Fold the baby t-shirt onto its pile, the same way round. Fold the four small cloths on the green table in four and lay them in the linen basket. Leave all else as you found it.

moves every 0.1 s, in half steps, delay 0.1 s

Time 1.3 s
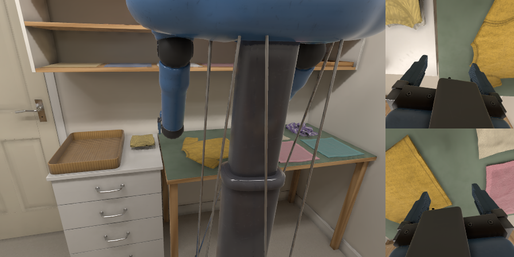C521 R586626576500600500600500508094e591574496 L469622548500600500600500508094e480584472

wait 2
B501500500
B502499500
R500500500 B503498500
B504498500
B505498500
B506497500
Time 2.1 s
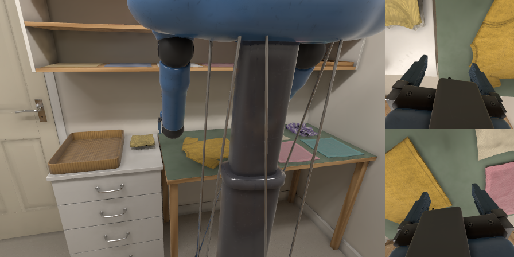C521 R586626577500600500600500508094e591574497 L469622549500600500600500508094e481584473

B507496500
B507496500
B507496500
B508496500
B509496500
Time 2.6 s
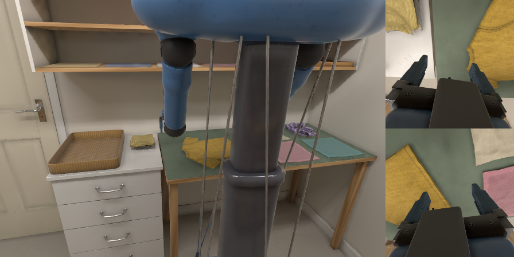C521 R588626581500600500600500508094e593574501 L471622553500600500600500508094e483584477

B509496500
B509496500
B509495500
B509495500
B509495500
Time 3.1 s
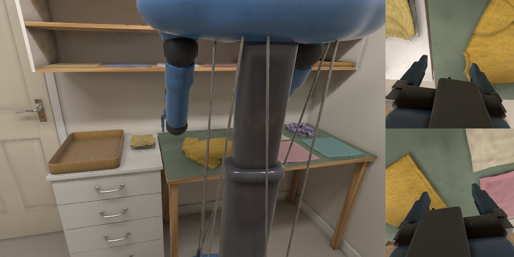C521 R590626586500600500600500508094e595574506 L473622558500600500600500508094e485584482

B509496500
B509496500
B508496500
B508496500
B507497500
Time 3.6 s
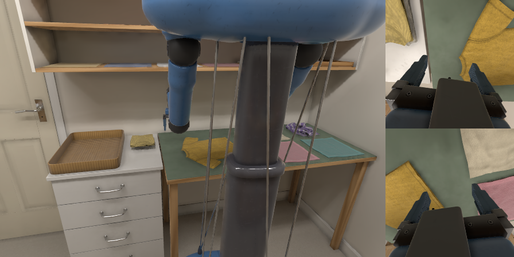C521 R592626592500600500600500508094e597574512 L475622564500600500600500508094e487584488

B506497500
B505497500
L500498498 B505497500
B504498500
B503499500
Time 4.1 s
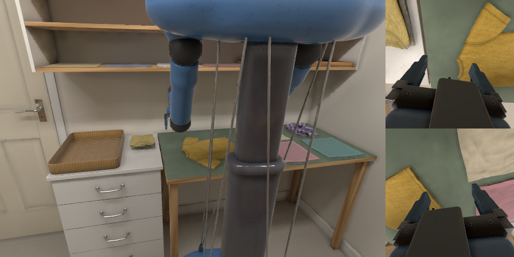C521 R594626595500600500600500508094e599574515 L477622567500600500600500508094e488584491

hold
B501499500
hold
hold
hold
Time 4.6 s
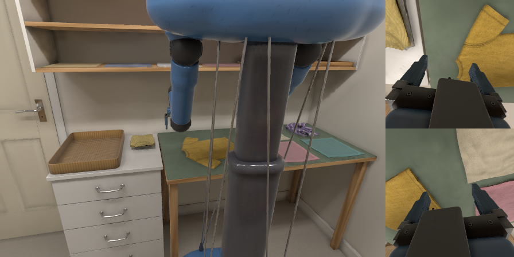C521 R594626596500600500600500508094e599574516 L477622568500600500600500508094e489584492

hold
hold
hold
hold
hold
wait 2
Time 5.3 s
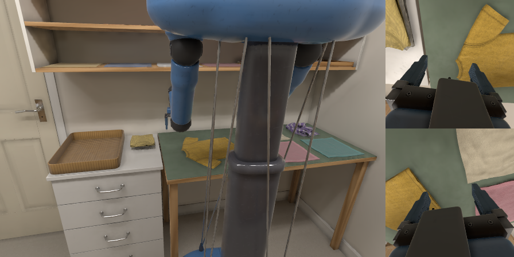C521 R594626596500600500600500508094e599574516 L477622568500600500600500508094e489584492

hold
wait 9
R496502501500494500500 L502502502500506500500
R492504499500486500494 L507504505500514500495
R486506500500480500500 L512508510500520500500
R482508501500474500491 L512510514500526500491
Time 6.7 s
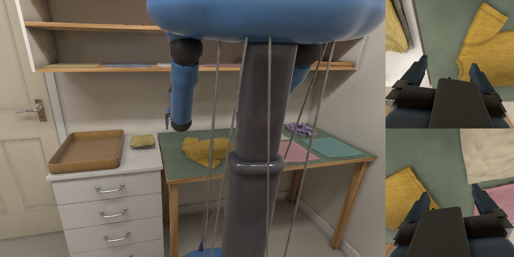C521 R592627596500600500599500517094e598574516 L478623569500600500600500499093e489584492

R482510503500472500500 L514512514500528500500
R482510501500472500489 L514512512500528500497
R482508501500472500500 L514512512500530500500
R482508501500472500496 L514510514500530500496
R480508501500470500500 L514510514500528500500
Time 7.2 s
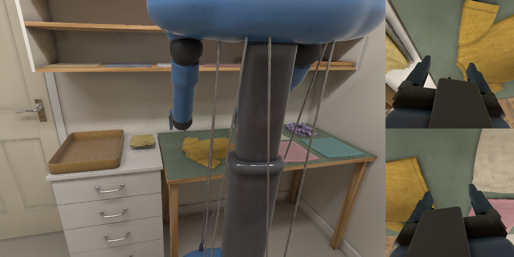C521 R588630596500600500591500541077e596574517 L482627573500600500596500473078e490583494

R480508503500472500496 L514512512500528500497
R482510503500472500500 L514512512502528500500
R482510501500472500496 L514512514502528500496
R482510499500472500500 L514510514500528500500
R482508501500472502497 L514510514500528500497
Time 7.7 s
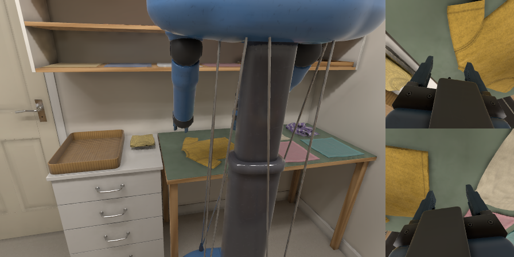C521 R582633597500600500577500564069e594572518 L486630576500600500586500448071e491581497

R482508501500472502500 L512512512500528500500
R482510501500472500496 L514512512500530500496
R482510501502472500500 L514510514500530500500
R480508501502472500496 L514510514500528500497
R482508501500472500500 L514512512500528500500
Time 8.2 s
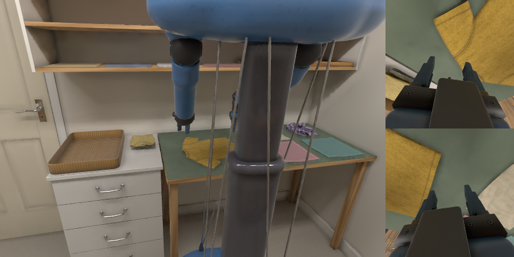C521 R577636597500600500554500584058e591572518 L490634581500600500566500425061e493579501

R482508503500472500497 L514512512500528500496
R482510501500472500500 L514510514502528500500
R482510501500470500496 L514510514500528500497
R482510501500472500500 L514512514500528500500
R482508503500472500496 L512512512500528500496
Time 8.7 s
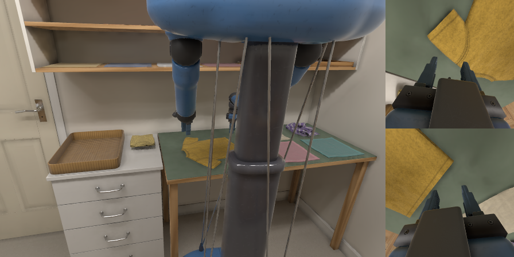C521 R572638597500600500531500595051e589570520 L494637584500600500545500411054e494577504

R482508501500472500500 L512510512500528500500
R480510501500472500496 L514510514500528500497
R480510501500472500500 L514512514502528500500
R482508501500472500497 L514512512500530500496
R482508501500472500500 L514512512500530500500
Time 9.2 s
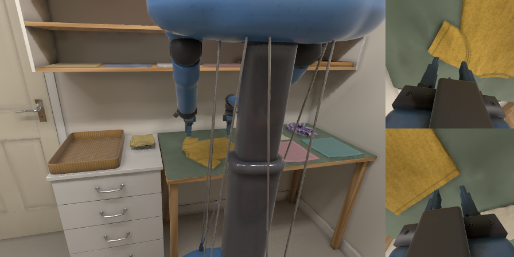C521 R566641598500600500501500600040e586567522 L498641588500600500516500401043e496573509

R482510501500472500496 L514510514500528500497
R482510501500472502500 L514510514500528500500
R482508501500472502497 L514510514500528500497
R484508502500474500500 L512510510500526500500
R486506500500478500500 L510508511502522500500
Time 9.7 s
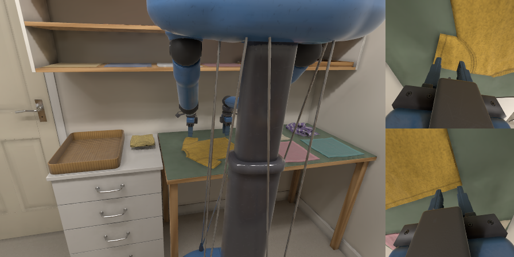C521 R561644598500600500475500597033e583563525 L502644592500600500488500401037e498569514

R488504500502484500500 L509506507502516500500
R492504499500490500500 L507504505500510500500
R498502498500494500500
R500498500
hold
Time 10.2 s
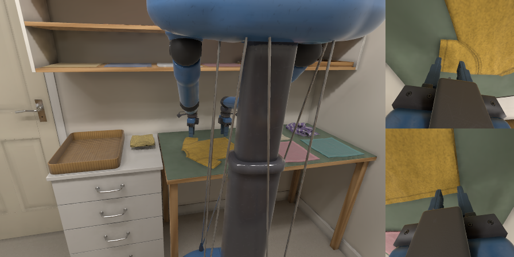C521 R560645598500600500466500594033e582562526 L503645594500600500480500402037e499567516

hold
R498516502 L500514498
R499530504 L500530498
R499526506 L500532500
R501516504e487438540 L500524502
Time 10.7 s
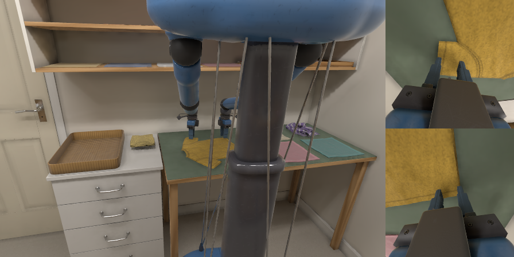C521 R559649599500600500466500594033e581558529 L503649593500600500480500402037e499565517

R500506500e491460525 L500512502
hold
L500498498
hold
hold
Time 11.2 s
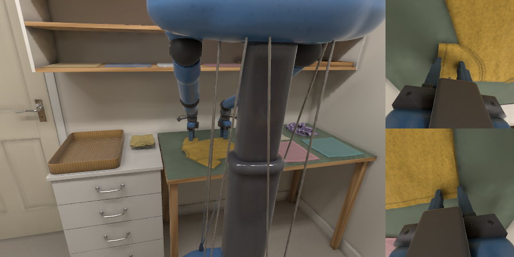C521 R559651599500600500466500594033e579550534 L503652593500600500480500402037e499563519

R500500500
Re497488506
Re496476515
Re494474517
Re496480515
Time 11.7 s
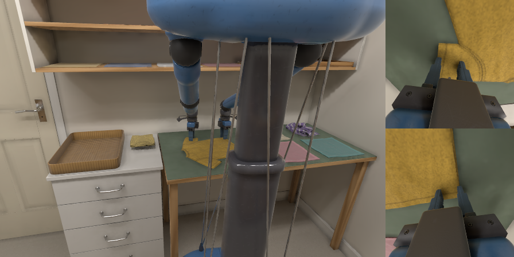C521 R559651599500600500466500594033e579547536 L503652593500600500480500402037e499564519

Re497490510
R500500500e499498504
R500500500e498502502
Re498502502
hold
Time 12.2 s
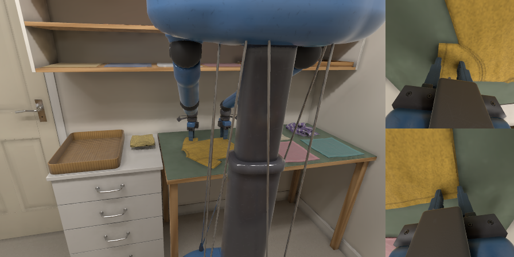C521 R559651599500600500466500594033e578544538 L503652593500600500480500402037e499566518

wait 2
R500500500e498504502
Re500504502
R500500500e500504500 Le500508498
Re500504500 Le500508498
Re500502502 Le500508498
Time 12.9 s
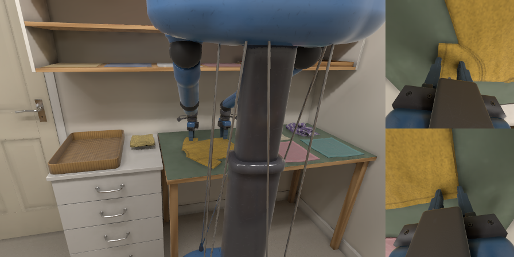C521 R559651600500600500466500594033e578545538 L503652593500600500480500402037e499567518

Re500500502 Le500508498
Re500500502 Le500508498
Re500502502 Le500508498
Re500502502 Le500508498
hold
R500498500
R498498502
R499494506
R499492506
R497488508e506530485
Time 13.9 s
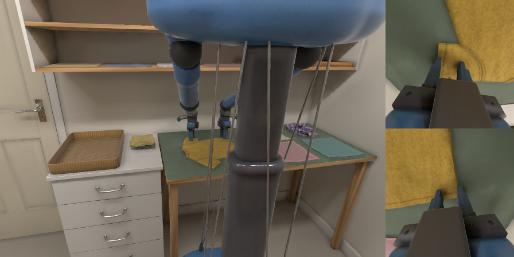C521 R559650600500600500466500594033e578547537 L503652593500600500480500402037e499566518

R497486506e507542477
R499482504e507542477
R498478502
R499478496
R501476494
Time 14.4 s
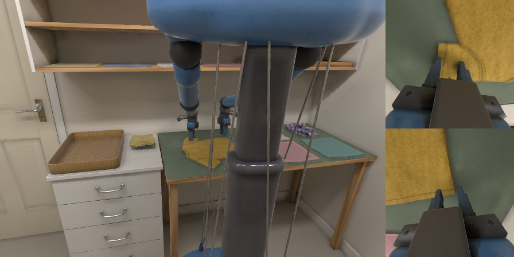C521 R558645602500600500466500594033e581559530 L503652593500600500480500402037e499566518

R503478492
R505480491
R503484492
R501490494
R501496496
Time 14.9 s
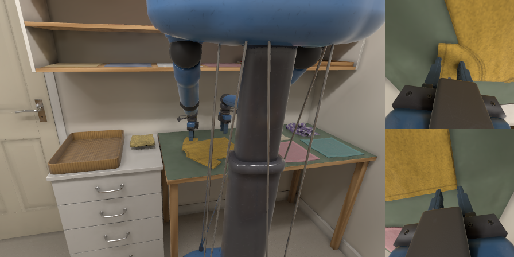C521 R559640600500600500466500594033e582565525 L503652593500600500480500402037e499566518

hold
hold
hold
R500502500
R500510500e500508502 L500498500e499516494
R500518500e500520502 Le498534488
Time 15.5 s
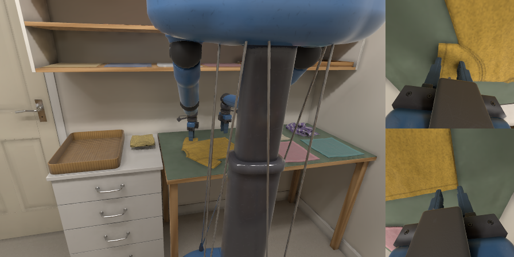C521 R559640600500600500466500594033e582565525 L503652593500600500480500402037e499566518

R500526500e500528500 Le498542486
R498528500e500530500 Le499542490
R500528500e500530500 Le499540490
R500526500e500528500 Le499534494
R500518498e500520500 L500500500
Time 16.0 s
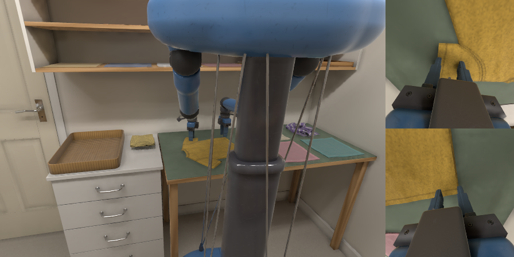C521 R559648600500600500466500594033e582574525 L503652593500600500480500402037e499579515

R500508498e500508500
hold
hold
hold
R500508500 L500502498
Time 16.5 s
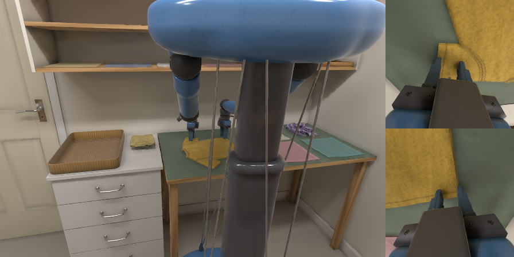C521 R559650600500600500466500594033e582575525 L503652593500600500480500402037e499580515

R500516500 L500506498
R500516500 L500508500
R500514498 L500506500
R500508498500500500497 L500504500500502500497
R500506500500500500496 L500504500500502500496
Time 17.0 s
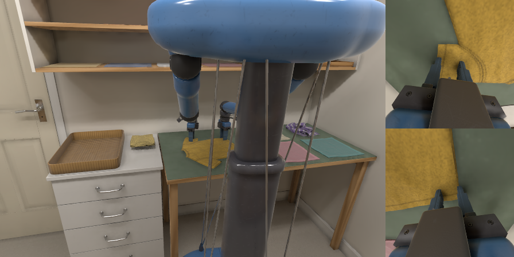C521 R559653600500600500466500594033e582574526 L503653593500600500480500402037e499580515

R500506500500500500509 L500504500500500500509
hold
hold
hold
hold
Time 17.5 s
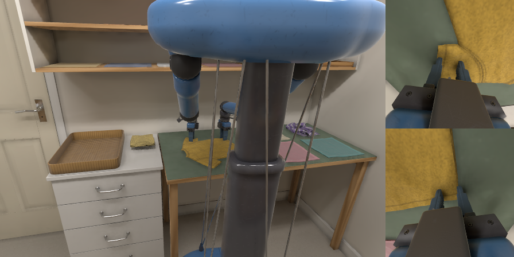C521 R559653600500600500466500594032e582573526 L503653593500600500480500402036e499579515

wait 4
R500506500500500500496 L500504500500500500496
R500504498500500500492 L500502500500500500490
R502504498 L500502498
R501504496500500500490 L499504496498500498490
R503504494 L499502494498500500497
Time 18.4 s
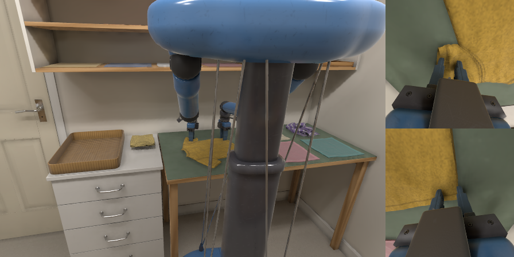C521 R559653599500600500466500594025e582574526 L503653593500600500480500402026e499580515

R501504496500500500494 L499502492500500500492
R503504494 L499504492
R503504494500500500495 L499502494500500500490
R503504494 L499502494498500500495
R501504496500500500497 L499504494498500500494
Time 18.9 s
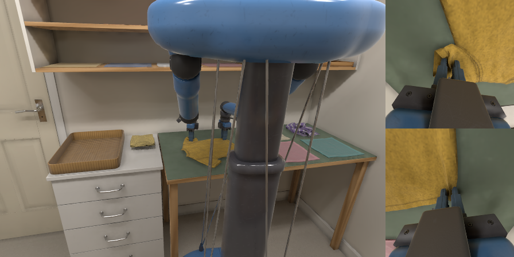C521 R560653598500600500466500594012e582576524 L503653592500600500480500402013e498582513

R503504494 L499502494
R503506492498500500497 L499502494500500500497
R503504492 L499504494
R503506492 L499504494
R503506494 L499502494
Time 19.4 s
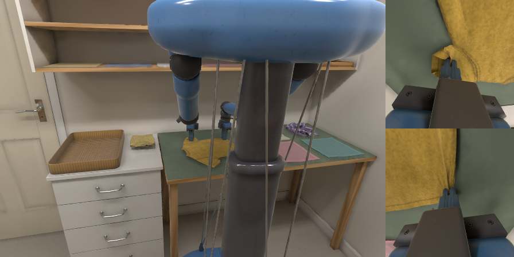C521 R560653597500600500466500594003e583577523 L502653591500600500479500402003e498583512

R503506494 L497502494
L497504496500500500495
hold
hold
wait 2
R503502494 L501494496498494500500
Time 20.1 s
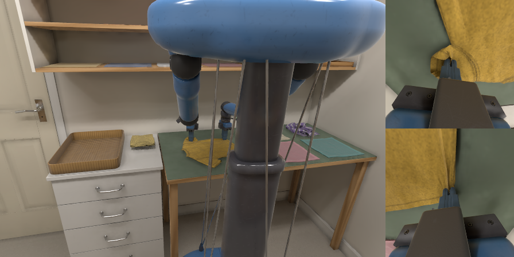C521 R560653597500600501466499594003e583578522 L502653590500600501479501402002e498584511

R503498492 L501486492498490500500
R503496494 L503480492500490500500
R501494494 L505476489500488500500
R501490496 L505474489500486500500
R501490496 L504476487500486500500
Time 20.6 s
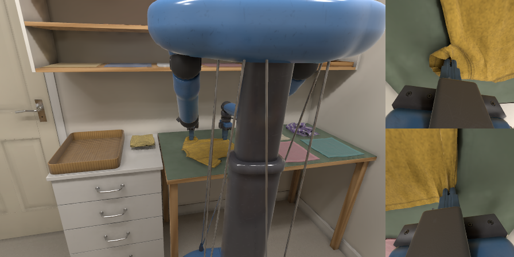C521 R560652596500600500466500594003e584580520 L503648588500600500489500401002e498586508

R501490496 L506478483500486500500
R503490494 L508478483500486500500
R503490492504500501500 L509478481502486502500
R503492492506500503500 L509478477505486503500
R503492492511500505500 L508478473507484505500
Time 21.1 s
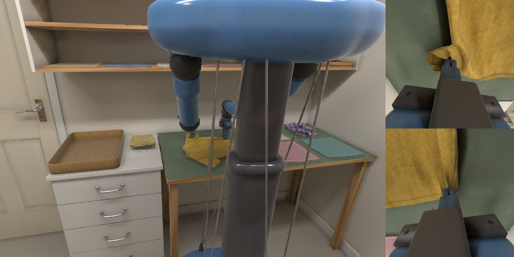C521 R561649594499600502466498594003e585584516 L505642583499600502503502400002e499590502

R503492492513502504500 L510480472509484507500
R503492490513502504500 L512484470511484509500
R503492490513500506500 L512488470511484509500
R505494489515500506500 L510492470511484507500
R505496489515500506500 L512494468511484507500
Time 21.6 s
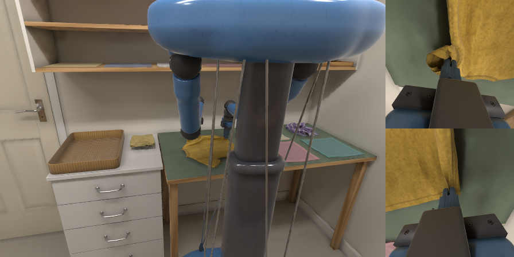C521 R562647592495599514467485593003e588592506 L508637575491599511518512402002e501597490

R505498489513500504500 L512496468511484507500
R505498491513500504500 L512498468513484506500
R505498489515500506500 L512502468513484506500
R503498490515500506500 L512506470513484506500
R503500490513500504500 L512508472513484504500
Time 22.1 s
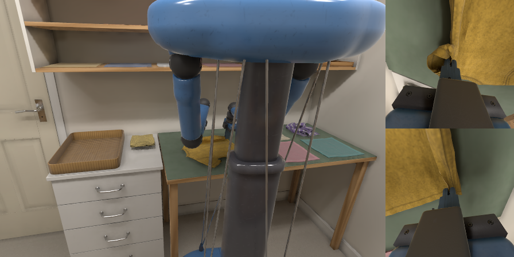C521 R563646589490596528468471590003e592598495 L511637566483596521531525408002e502601478

R503502492513500504500 L510510472513486504500
R503504494515500506500 L509514475513486504500
R503504492515500506500 L509516477513486504500
R503504492513500504500 L509518479515486504500
R503504494513500504500 L507518481515486504500
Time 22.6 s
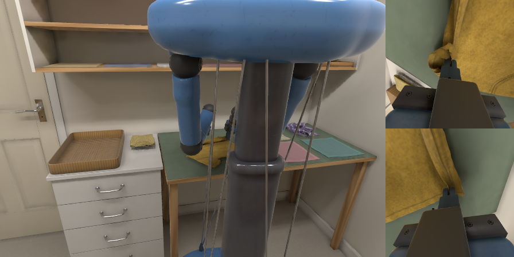C521 R564647587486591540470458585003e595601486 L513641559476592530542538418002e501604467

R501506496513500504500 L506520483512488502500
R501506496511500505500 L506520485512490502500
R501506496511500505500 L505520489512490502500
R501506496511500505500 L503520490510488503500
R502506498511500505500 L503518492510488501500
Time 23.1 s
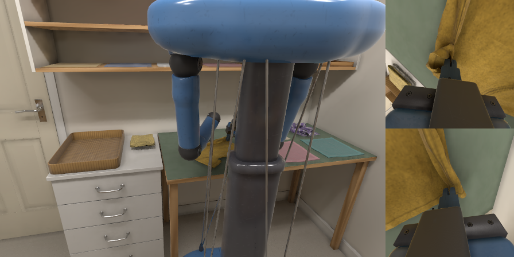C521 R564649585482585550472447580003e597603479 L515646555470587538550549428002e499605460

R502506498508500503500 L503516494510492501500
L501510496506496501500
hold
hold
R501500494 L500500500
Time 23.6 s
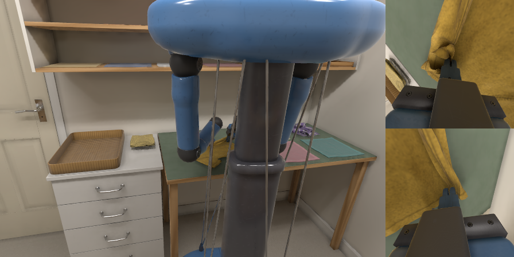C521 R564650585481582554472443577003e598604476 L515649554467585541553553434002e498605458

R504500487
R508498483
R509496479
R509498479
R507500481
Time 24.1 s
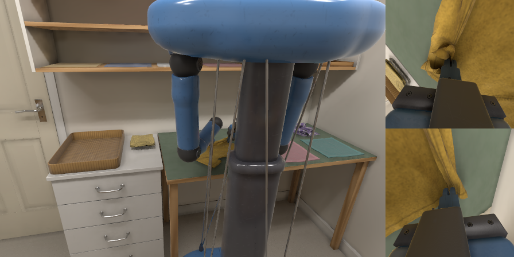C521 R566649581481582554472443577003e599605473 L515649554467585541553553434002e498605458

R504500487
R503500492
R501498496
hold
hold
